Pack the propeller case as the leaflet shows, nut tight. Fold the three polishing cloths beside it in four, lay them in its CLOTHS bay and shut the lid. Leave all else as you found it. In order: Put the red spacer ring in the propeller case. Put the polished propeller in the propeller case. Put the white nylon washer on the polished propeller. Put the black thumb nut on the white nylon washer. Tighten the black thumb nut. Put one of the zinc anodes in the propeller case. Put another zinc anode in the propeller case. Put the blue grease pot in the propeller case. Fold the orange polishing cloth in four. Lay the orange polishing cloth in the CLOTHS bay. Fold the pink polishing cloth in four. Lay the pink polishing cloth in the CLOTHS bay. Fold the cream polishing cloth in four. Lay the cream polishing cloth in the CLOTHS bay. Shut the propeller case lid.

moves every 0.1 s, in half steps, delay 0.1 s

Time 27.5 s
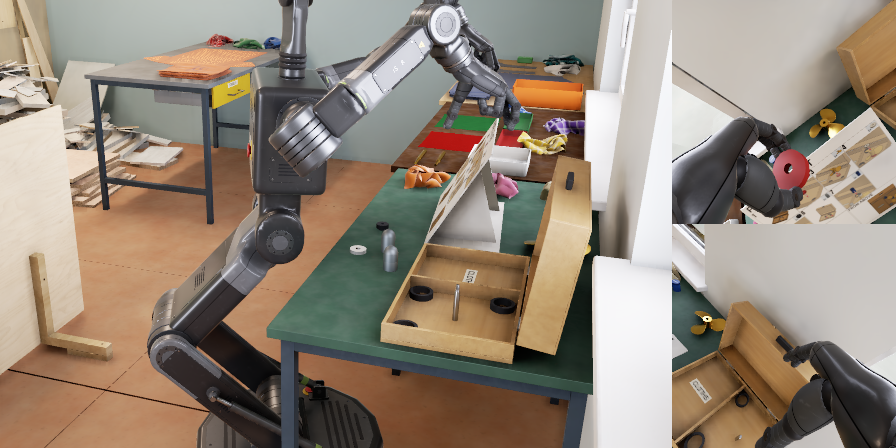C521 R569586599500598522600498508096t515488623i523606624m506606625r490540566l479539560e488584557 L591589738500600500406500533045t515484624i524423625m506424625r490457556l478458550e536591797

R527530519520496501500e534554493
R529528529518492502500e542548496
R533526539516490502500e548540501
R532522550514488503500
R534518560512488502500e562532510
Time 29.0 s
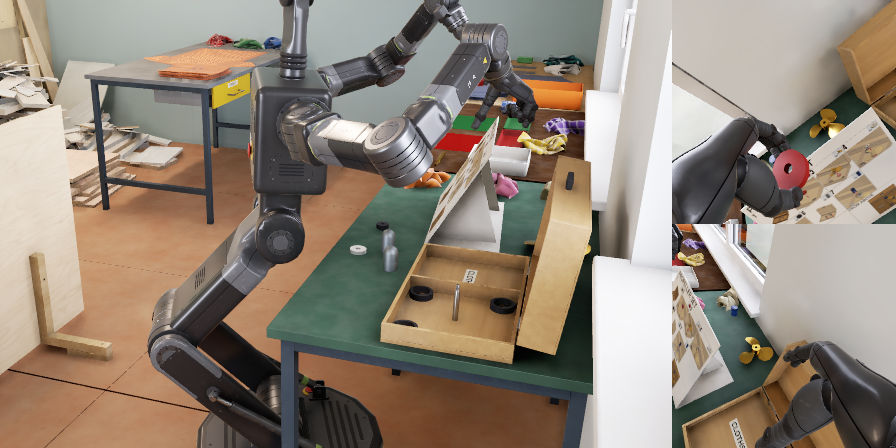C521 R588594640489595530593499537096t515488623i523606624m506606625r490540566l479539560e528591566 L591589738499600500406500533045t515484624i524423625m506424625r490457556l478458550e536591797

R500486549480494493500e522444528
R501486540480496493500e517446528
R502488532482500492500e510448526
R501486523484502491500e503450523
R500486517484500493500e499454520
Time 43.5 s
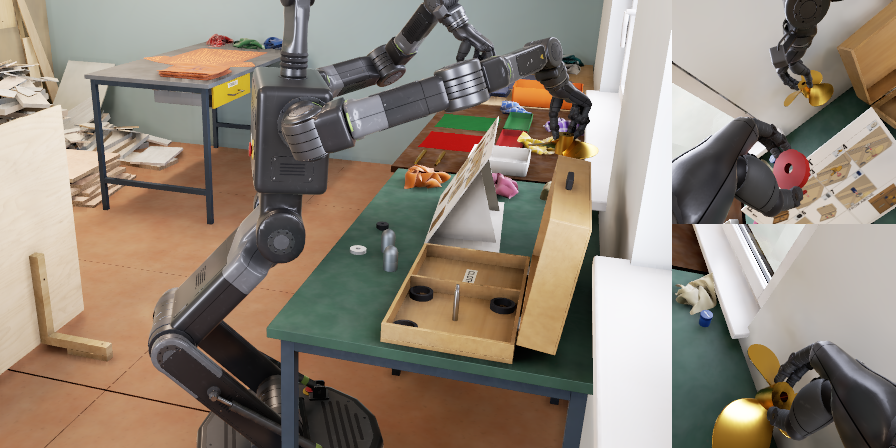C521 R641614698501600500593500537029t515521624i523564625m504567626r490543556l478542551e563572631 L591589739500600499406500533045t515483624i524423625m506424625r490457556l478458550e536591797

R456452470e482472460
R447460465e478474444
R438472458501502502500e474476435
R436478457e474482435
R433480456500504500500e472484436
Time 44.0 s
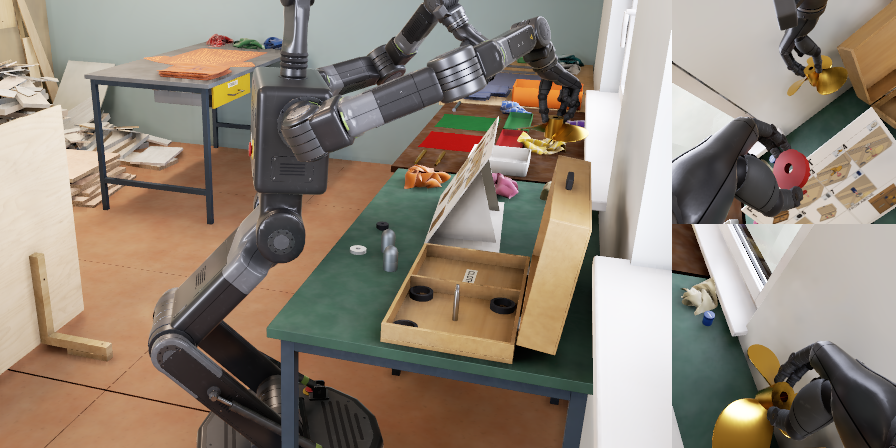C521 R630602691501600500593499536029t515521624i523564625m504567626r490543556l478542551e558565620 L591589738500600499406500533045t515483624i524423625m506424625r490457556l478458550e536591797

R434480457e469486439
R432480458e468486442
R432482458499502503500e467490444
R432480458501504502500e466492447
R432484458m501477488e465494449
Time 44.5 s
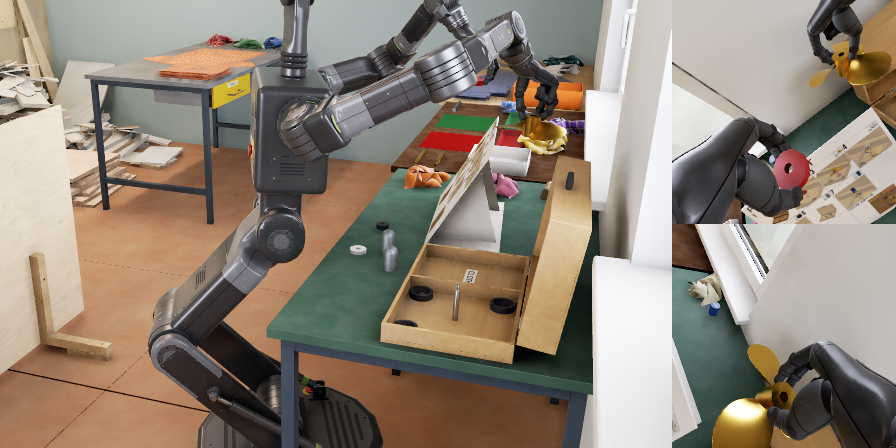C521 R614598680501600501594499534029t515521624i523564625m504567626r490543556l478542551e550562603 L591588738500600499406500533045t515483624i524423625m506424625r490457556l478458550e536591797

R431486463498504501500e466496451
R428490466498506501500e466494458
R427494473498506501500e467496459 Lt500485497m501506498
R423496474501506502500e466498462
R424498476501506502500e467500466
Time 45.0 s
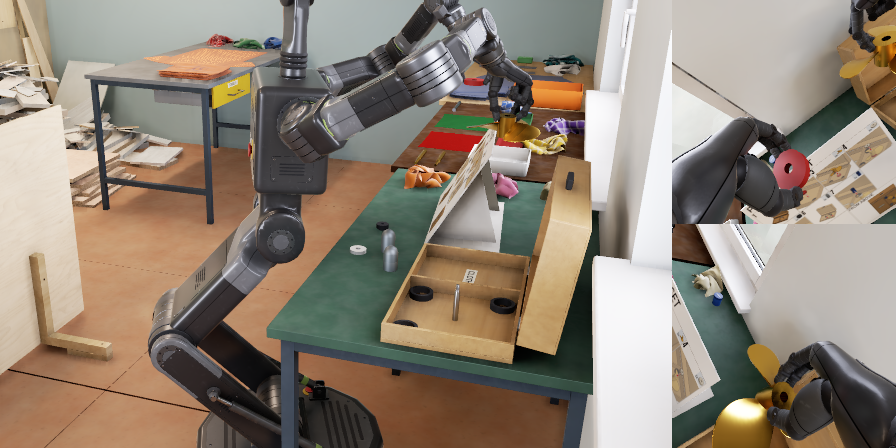C521 R597597670501600500595499530029t515521624i523564625m504567625r490543556l478542551e541561591 L591589738499600500406500533045t515483624i524423625m506424625r490457556l478458550e536591797

R424500476498508501500e468498468
R429500479498508501500e472498472
R437498482498506501500e475500475
R450498488501504502500e480502482
R462496491500504500500e485500489 Lt502485498
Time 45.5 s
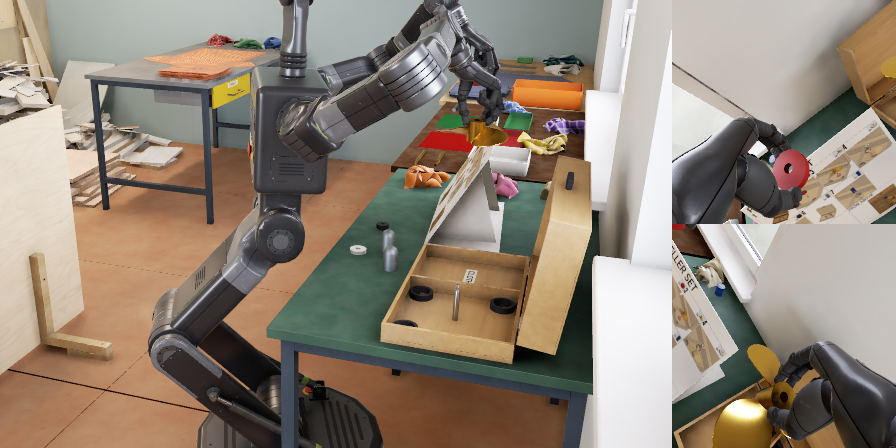C521 R579598664501600500597499524029t515521624i523563625m504567625r490543556l478542551e533561582 L591589738500600500406500533045t514483624i524423625m507424625r490457556l478458550e536591797

R479494495e491498495
Re497498499
hold
hold
hold
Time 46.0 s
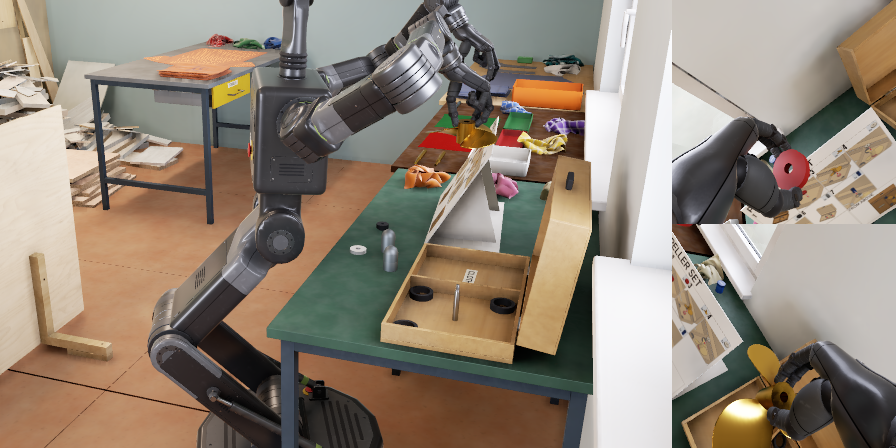C521 R575599663501600501598499522029t515521624i523563625m504567625r490543556l478542551e531561581 L591589738500600500406500533045t515484624i524423625m507424625r490457556l478458550e536591797

hold
R497492503
Lt503485498
hold
R496494501
hold
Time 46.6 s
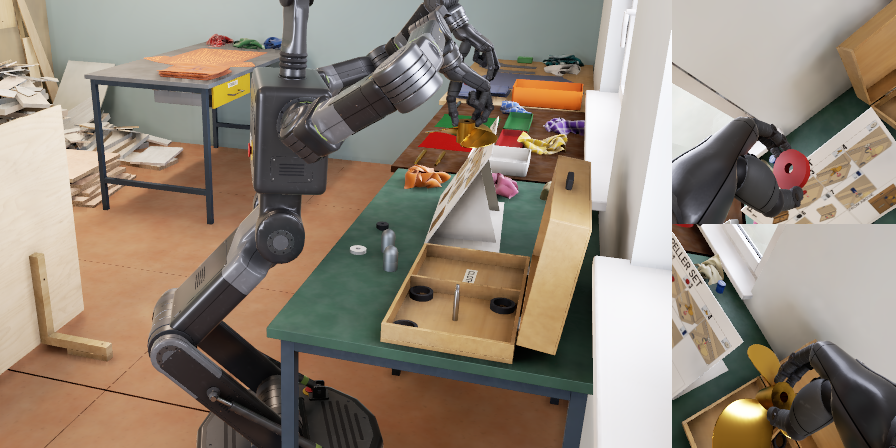C521 R575599664501600501597499522029t515521624i523563625m504567625r490543556l478542551e531561581 L591589738500600500406500533045t516484624i524423625m507424625r490457556l478458550e536591797

hold
B498498496
Rt504538486m501476488 B491494486
B481487471
R491492493500500500500 B471480456
R487490488 B462474443
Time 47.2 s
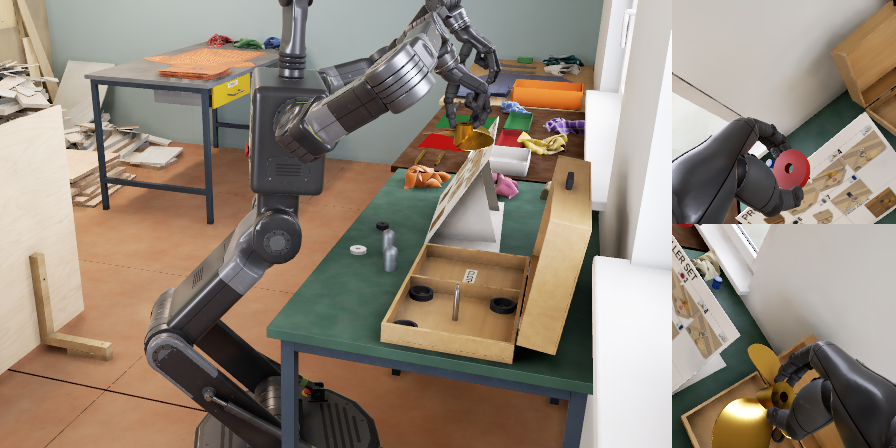C521 R571599658500600500598500518029t515521624i523564625m504567625r490543556l478542551e524561576 L591589732499600499407499537045t516484624i524423625m507424625r490457556l478458550e537591792

B455471433
B451469427
B450468426
B449468425
B454471431
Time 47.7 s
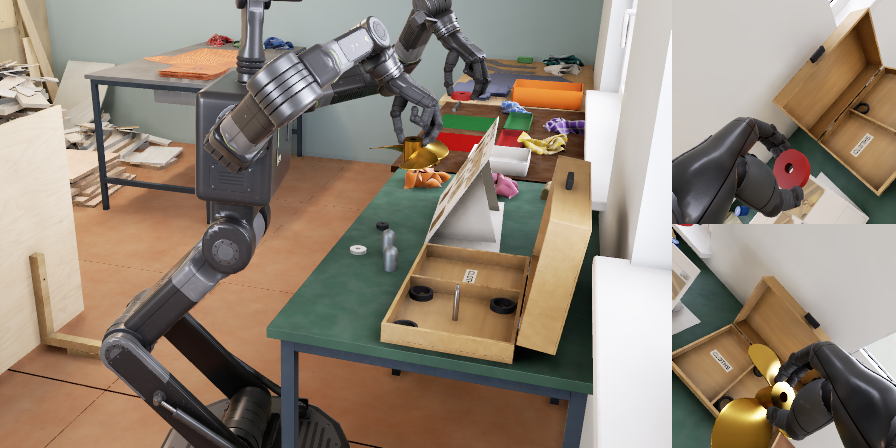C521 R537599617501600500600499494029t516521624i523563625m504567625r490543556l478542551e473561550 L574588685499600500419500558045t516484624i524423625m507424625r490457556l478458550e537591757

B459474438
B467478450
Lt500485498 B476483464
B487490479
hold
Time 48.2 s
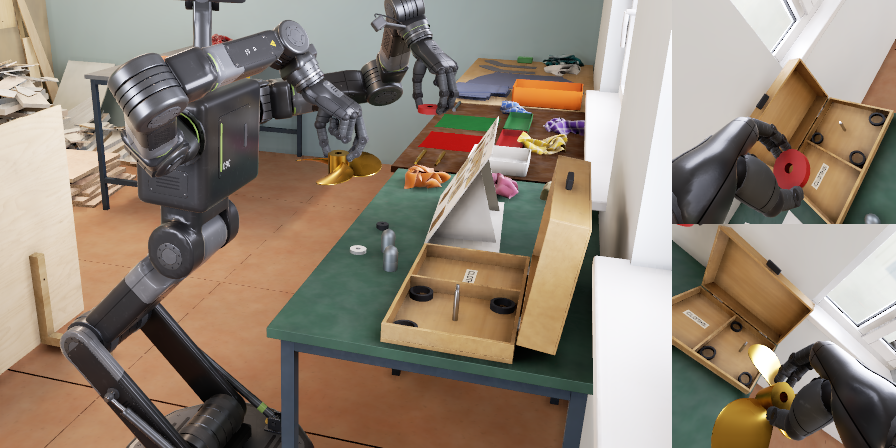C521 R502599592501600500597499474029t516521624i523563625m504567625r490543556l478542551e427561539 L551588650500600500432500573045t516484624i524423625m507424625r490457556l478458550e531591728

hold
hold
hold
hold
Rt502538486
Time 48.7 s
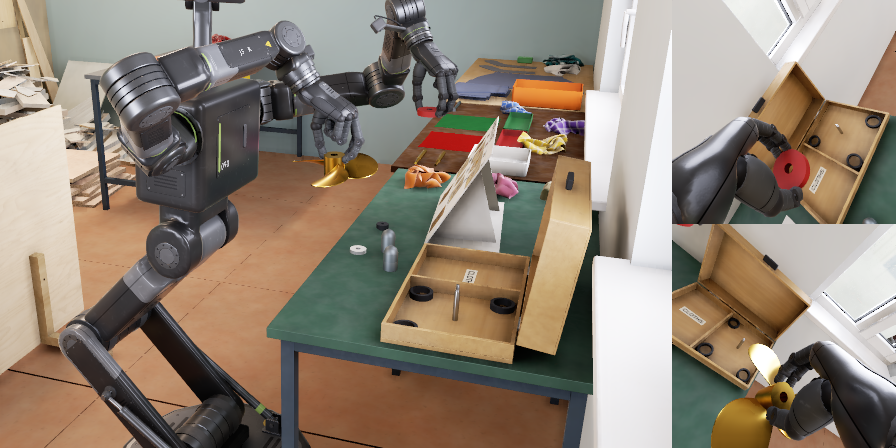C521 R502599591500600500596500473029t516521624i523563625m504567625r490543556l478542551e424561539 L552589649499600500433500574045t515484624i524423625m507424625r490457556l478458550e530591726

hold
hold
hold
L505512490500502500500
L509524475500504500500
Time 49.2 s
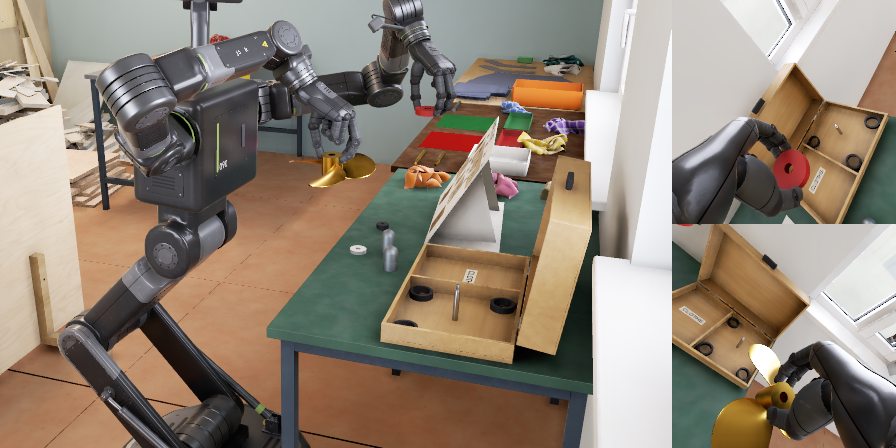C521 R501599590501600500596500473029t516521624i523563625m504567625r490543556l478542551e423561538 L551589648499600500433500574045t515484624i524423625m507424625r490457556l478458550e530591726

L517542457500508500500
R496492501 L524552446499508498500
L526560440499510498500
L526560440499510498500
L527558442500510500500
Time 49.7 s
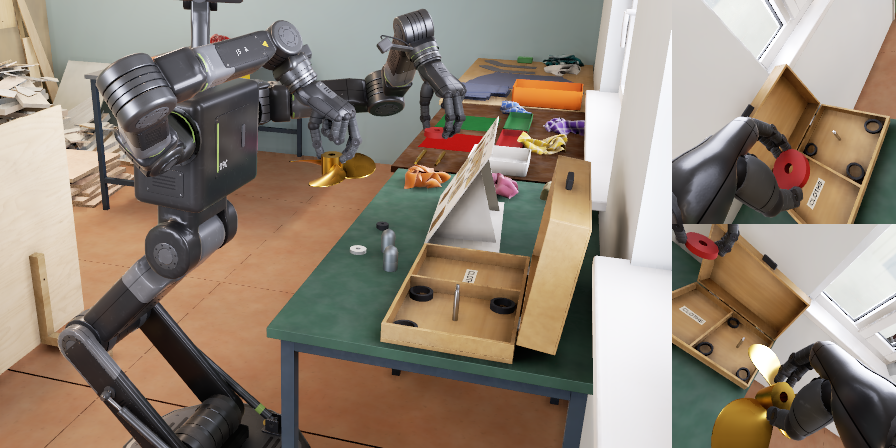C521 R500599590501600500596500473029t516521624i523563625m504567625r490543556l478542551e423561538 L556600637500600500438500578045t515484624i524423625m507424625r490457556l478458550e532596720

L524558441500510500500
L524560441497508499500t502485498m500506499
L520562443497508499500
L515564445499508498500
L508564445499508498500
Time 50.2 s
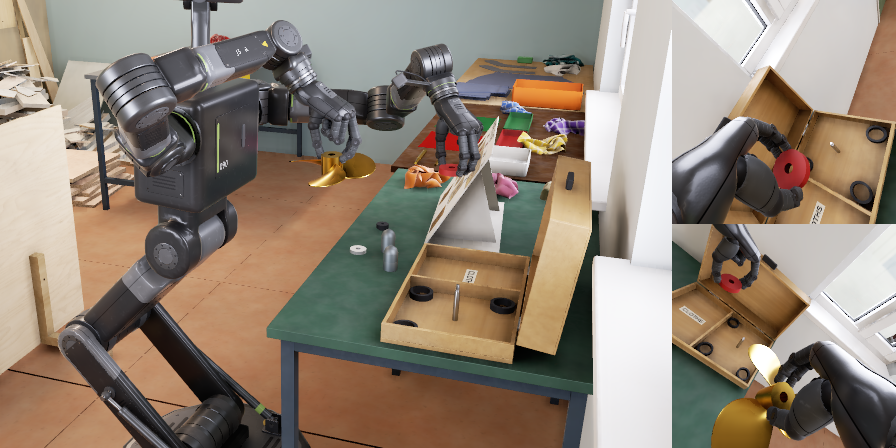C521 R500599590501600500596500473029t516521624i523563625m504567625r490543556l478542551e423561538 L563615622499600500444499583045t515484624i524423625m507424625r490457556l478458550e532604709

L505568447499506498500
L505568447497506499500
L503570447499506498500e491526461
L503570447500506500500e488524459
L502562452499504498500e488522459
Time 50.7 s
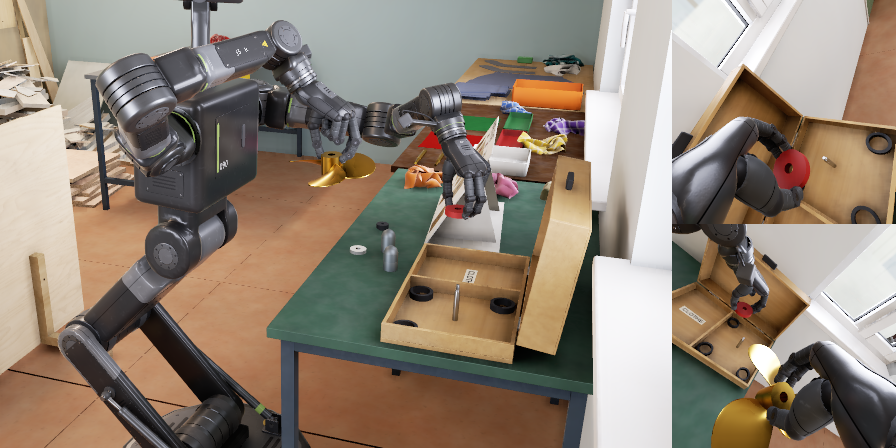C521 R500599590501600500596500473029t516521624i523563625m504567625r490543556l478542551e423561538 L565631609500600500449500586045t516484624i524423625m507424625r490457556l478458550e530611698

L500556457497504499500e487524462
L500544468
Rt501538486 L500530478500502500500
L501516491500502500500
hold
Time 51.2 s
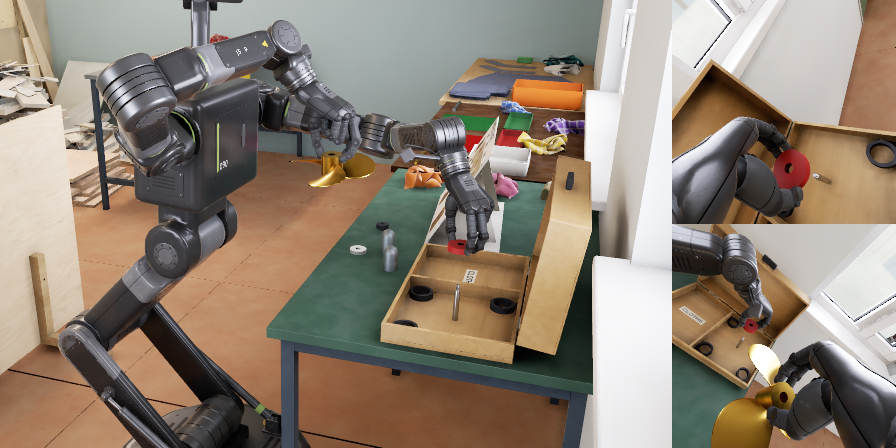C521 R500599590501600500596499473029t515521624i523563625m504567625r490543556l478542551e423561539 L565646597500600500452500588045t516484624i524423625m507424625r490457556l478458550e527616690

hold
hold
hold
hold
L496494501
hold
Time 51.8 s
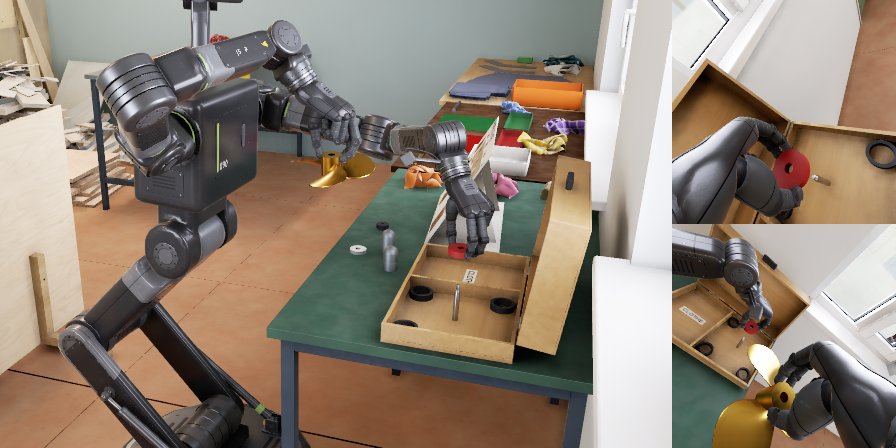C521 R500599590501600500596500473029t514521624i523563625m504567625r490543556l478542551e423561539 L565647596500600500453500588045t516484624i524423625m507424625r490457556l478458550e527616689

hold
hold
L497510503
L497524503
L500540504
L500546504
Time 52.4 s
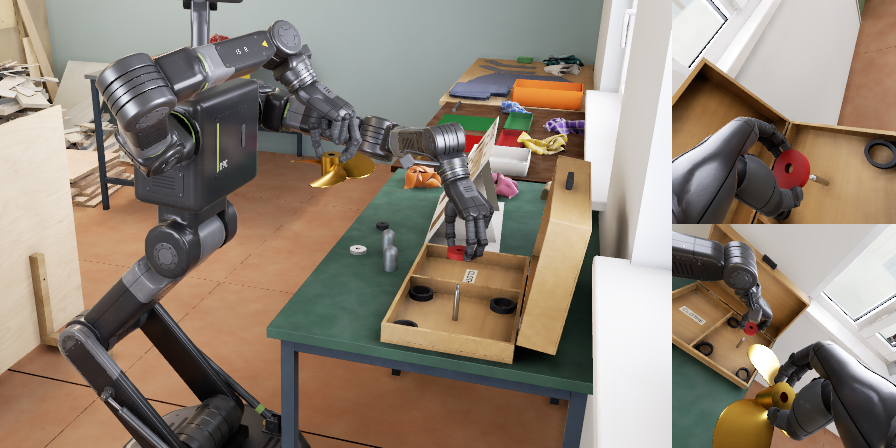C521 R500599590501600500596500473029t514521624i523563625m504567625r490543556l478542551e423561539 L565649596500600500453500588045t516484624i524423625m507424625r490457556l478458550e527617689

L500548504
L497544503
L497534503
Rt503538485i497481493m501476487 L496524501
L499510503
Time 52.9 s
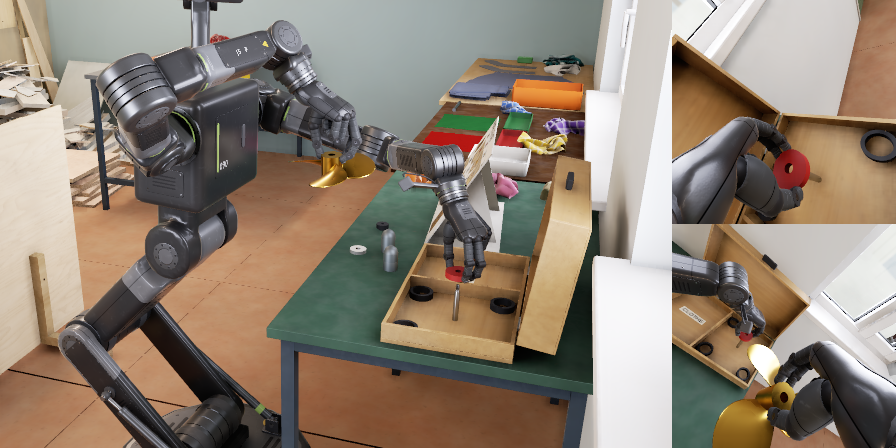C521 R500599590501600500596500473029t514521624i523563625m504567625r490543556l478542551e423561539 L565661596500600500453500588045t516484624i524423625m507424625r490457556l478458550e526623690

L499502503
Rt505540485i497484494m496480490
R498502501t504523490i499489497m497488497
hold
R499504503t500490507i503506504m500506507r500497510l501498509
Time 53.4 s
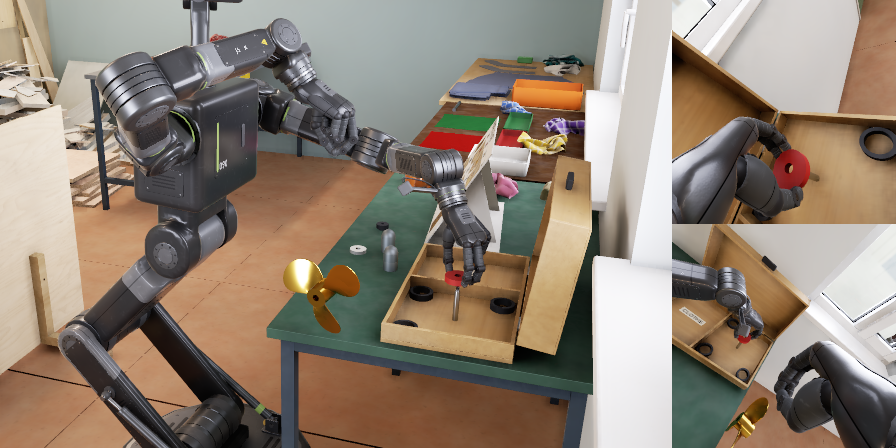C521 R500598591501600500596499473000t514543618i521551621m507551618r490543556l478542551e423561539 L565663596500600500453500588045t516484624i524423625m507424625r490457556l478458550e525624690

Rt500493506i502503503m499503506
Rt500496504i502501502m499502504
Rt500503501m500497501
Rt500506500i500497500 L499498503
L499502503
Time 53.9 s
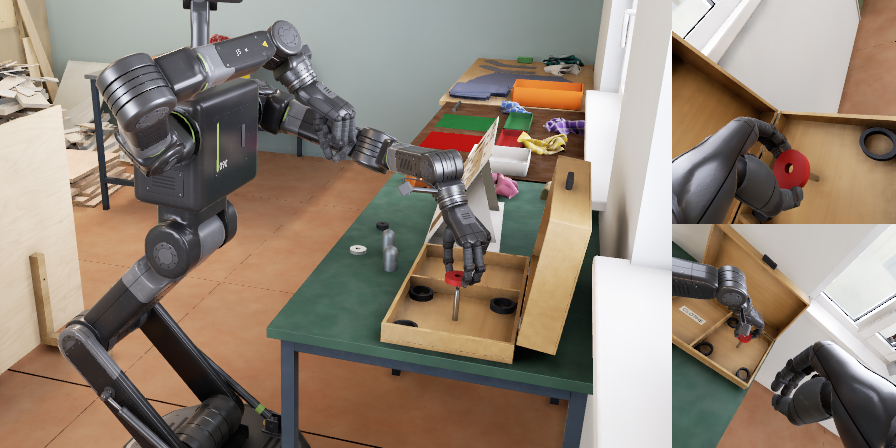C521 R500599590501600500596499473000t515538624i524552625m506552625r490540566l479539560e423561538 L565663596500600500453500588045t516484624i524423625m507424625r490457556l478458550e525624690

Rt501511496i498495498m499495497r500500499l500500499
Rt503526488i496486494m498487493r500500497l500500497
Rt503521490i497489495m499489494l501500497
Rt501511496i498494498m499494498r500500497
Rt500502499i499499500m497499500r500500497l501501497
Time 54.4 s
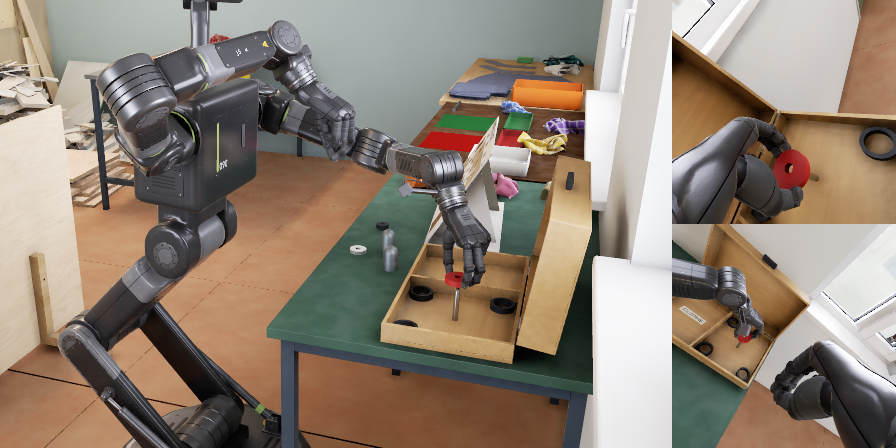C521 R500599590500600500596500473000t516544623i524549625m508550624r490540564l479540558e423561538 L565663596500600500453500588045t516484624i524423625m507424625r490457556l478458550e525625690

Rt500501499i500499500m497500500
Rr500500497l500500498
Rt501502499r500501498l500500498
Rl500500499
Rr500501500
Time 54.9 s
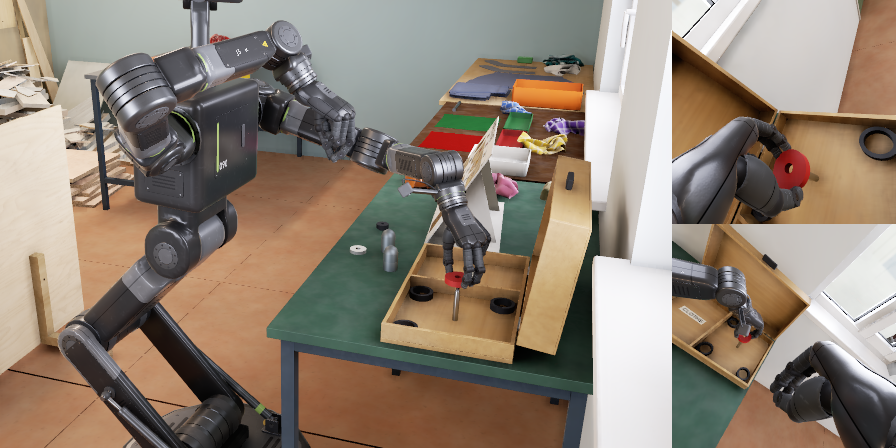C521 R500599590501600500596500473000t515542623i524550625m505550625r490540560l479540554e423561538 L565663596500600500453500588045t516484624i524423625m507424625r490457556l478458550e525625690

Rl500500501
Rm501499499
Rr500500501 L499500503
L499502503
Rm500498500 L499506503
Ri499498499 L499508503
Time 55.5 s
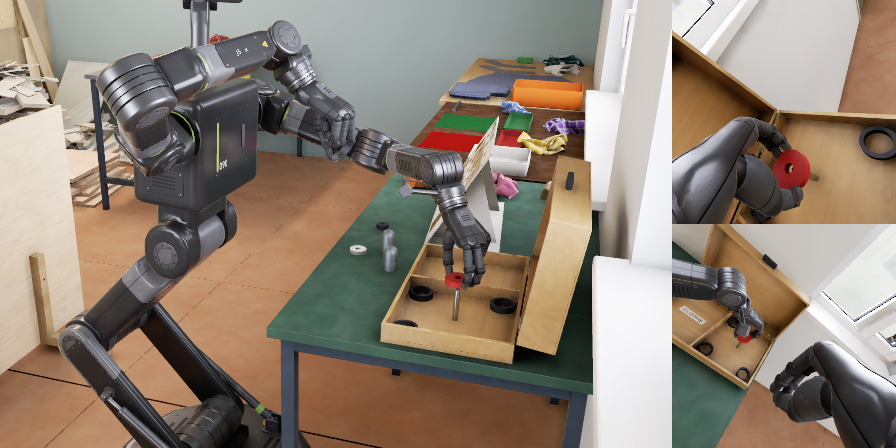C521 R500599590501600500596500473000t516542623i524550625m506550625r490541560l478540555e423561538 L565664596500600500453500588045t516484624i524423625m507424625r490457556l478458550e525625690

L499510503
L499510503
Rt501503499 L499510503
L499510503
L499510503
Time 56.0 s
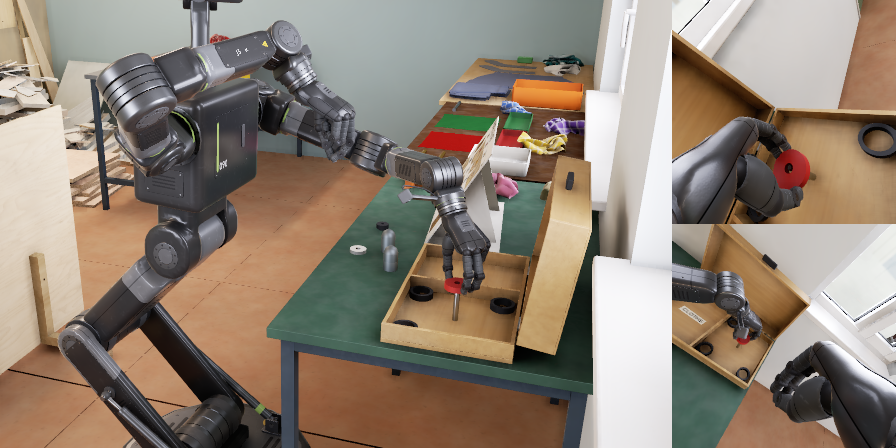C521 R500599590501600500596500473000t516542624i524550625m506549625r490541560l478540555e423561538 L565667596500600500453500588045t516484624i524423625m507424625r490457556l478458550e525626690

L498510501
L498508501
L499510503
L497510503
L497510503
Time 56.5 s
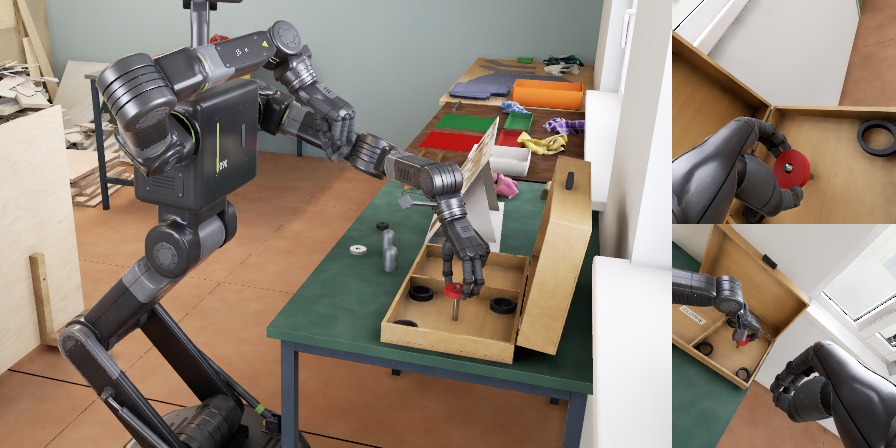C521 R500599590501600500596500473000t516542624i524550625m506549625r490541560l478540555e423561538 L565670596500600500453500588045t516483624i524423626m507424625r490457556l478458550e524628690

L499510503
L499510503
L499510503
L499508503
L499510503
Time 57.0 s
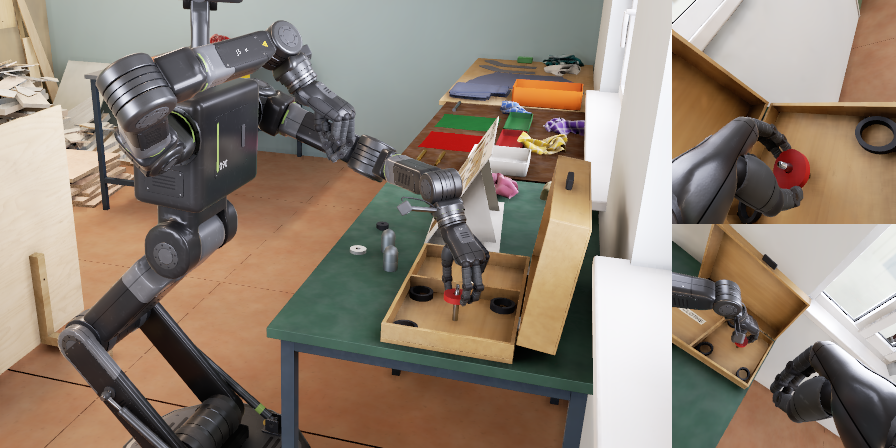C521 R500599590501600500596500473000t516542624i524550625m506549625r490541560l478540555e423561538 L565673596500600500453500588044t516483624i524423626m507424625r490457556l478458550e523629690

L499510503
L499510503
L499510503
L497510503
L497510503
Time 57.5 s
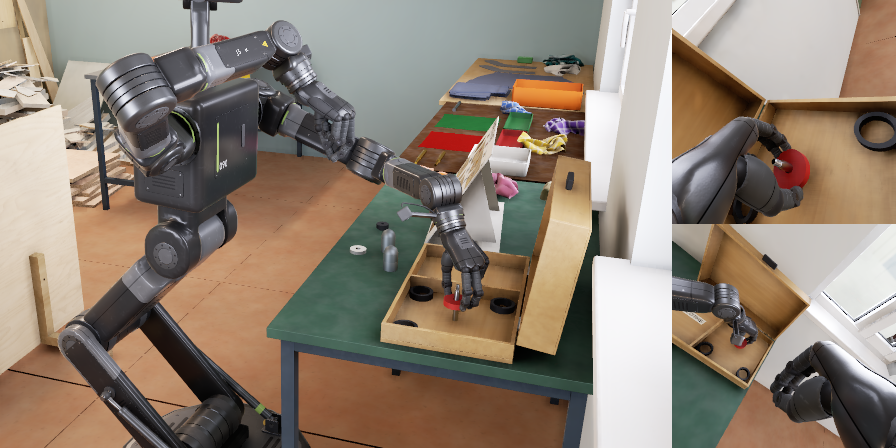C521 R500599590501600500596500473000t516542624i524550625m506549625r490541560l478540555e423561539 L565676596500600500453500588045t516483624i524423626m507424625r490457556l478458550e523631689

L499508503
L499510503
L499510503
L499510503
L499510503
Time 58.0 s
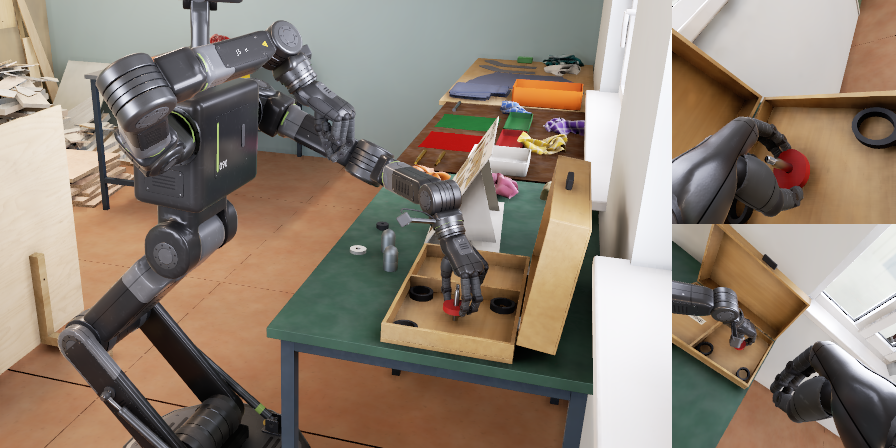C521 R500599590501600500596500473000t516542624i524550625m506549625r490541560l478540555e423561539 L565679596500600500453500588045t516483624i524423626m507424625r490457556l478458550e522632689

L499510503
L499510503
L499508503
L499508503
L499510503
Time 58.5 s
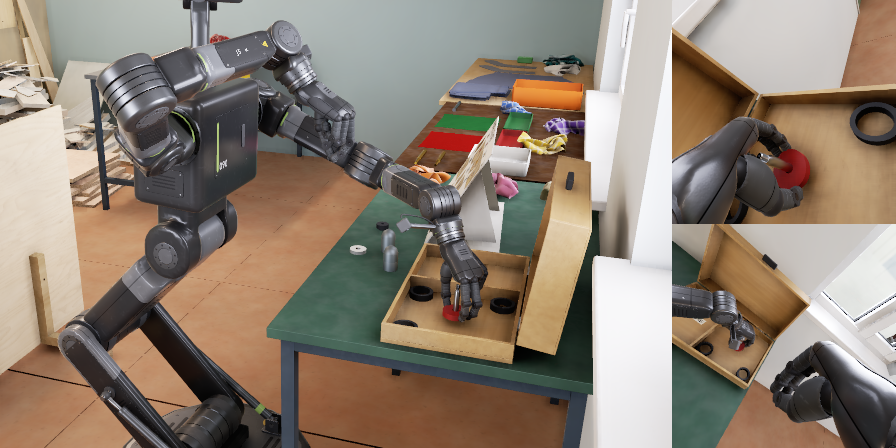C521 R500599590501600500596500473000t516542624i524550625m506549625r490541560l478540555e423561539 L565682596500600500453500588045t516483624i524423626m507424625r490457556l478458550e522633689

L499510503
L499510503
L499508503
L499508503
L499498503
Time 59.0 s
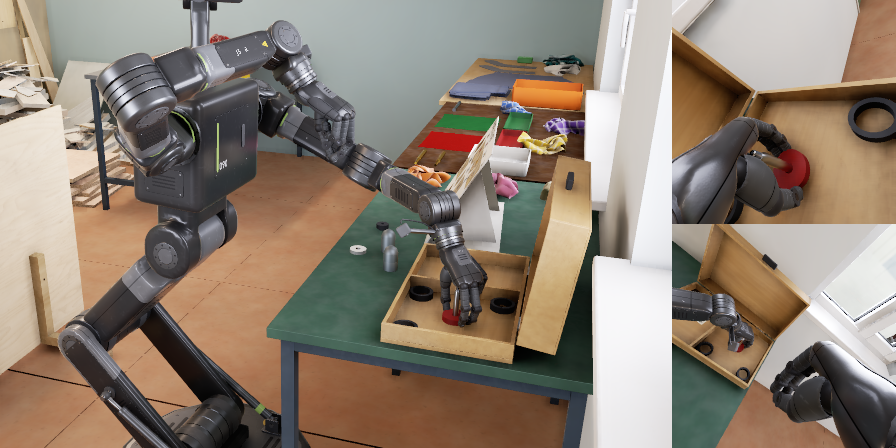C521 R500599590501600500596500473000t516542624i524550625m506549625r490541560l478540555e424561539 L565685596500600500453500588045t516483624i524423626m507424625r490457556l478458550e521634688

hold
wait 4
Lt500490498i499506499m500504499
Lt500497500i500502500m500501500
Lt500501500i500499500m500499500
Lt500501500i500498500m500499500
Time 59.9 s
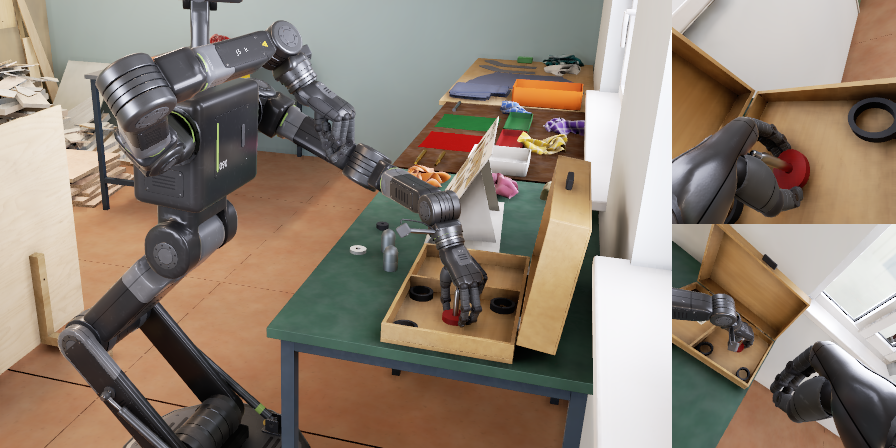C521 R500599590501600500596500473000t516542624i524550625m506549625r490541560l478540555e423561538 L565685596500600500453500588045t515484624i524423626m506424625r490457556l478458550e521635688

Lt500502500i500498500m500498500
Lt500502500i500498500m500497500
Lt500506500i500494500m500493500r500501502l500501501
Lt500507500i500490500m500489500r500502504l500501503
Li499490500m500489500r500504505l501502506
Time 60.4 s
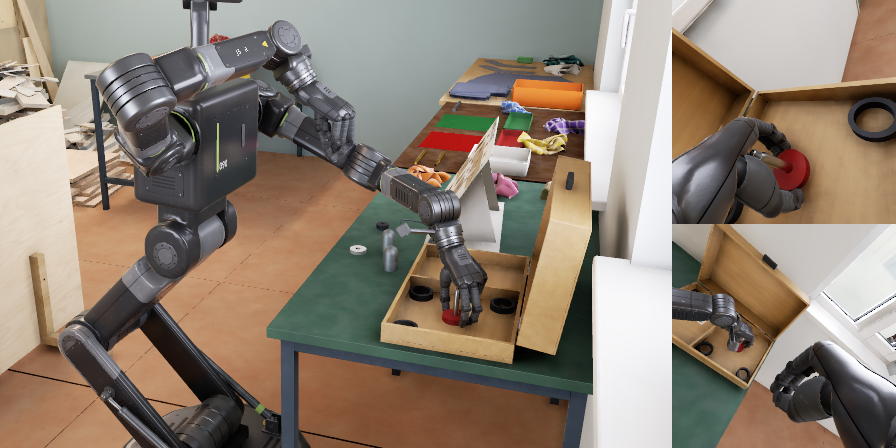C521 R500599590501600500596500473000t516542624i524550625m506549625r490541560l478540555e424561539 L565685596500600500453500588052t515487625i524419626m506420625r490457556l478458551e521635688

Li499496500m500492500r500502506l501501504
Lt500501500i500502500m500495500r500500504l501502504
Lm500498500r500499503l501502503
Lr500500502
Lm500501500r500500502l500500502
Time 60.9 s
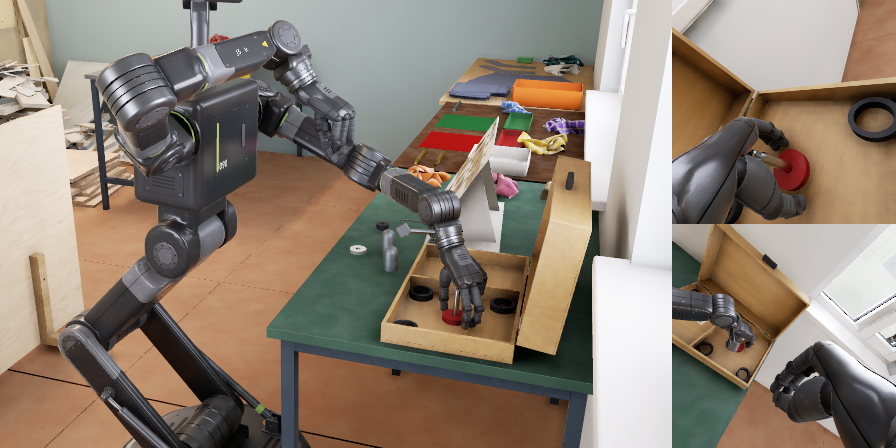C521 R500599590501600500596500473000t516542624i524550625m506549625r490541560l478540555e424561539 L565685596500600500453500588067t515493625i524412626m506410625r490460563l479461557e521635688

Lr500500502
Lm500502500
L499484503m500503501
L499464503
L499436503m500502500
L499416503
